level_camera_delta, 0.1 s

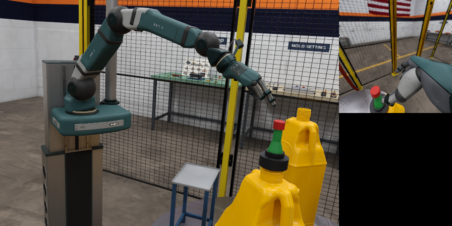R 289 167 898, 63 75 18, 27 0 -96, 51, tips 15 1 124, 15 92 126, 7 43 73. Base. Camera 1458, 2 24 97, 100 -6 0

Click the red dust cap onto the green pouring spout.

R469477489501504501499t500500500i500501500m500500500 B500500500
